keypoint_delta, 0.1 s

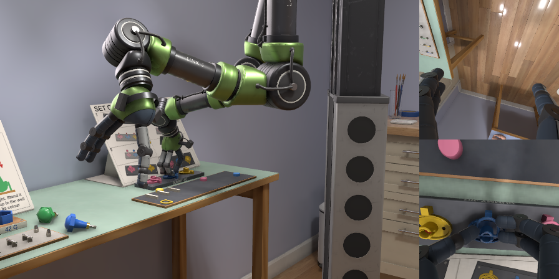R -128 418 1820, 0 100 0, -47 0 -88, 22, tips 0 -22 129, 12 17 131, -12 18 131. L -176 207 970, -33 93 -13, 79 20 -58, 126, tips 0 75 145, 12 -74 147, -12 -74 147. Base. Camera 1264, 0 16 99, 100 0 0

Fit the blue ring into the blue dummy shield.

R500500500493500487507500513t500503498i500498499m500497499 L500500500 B500500500
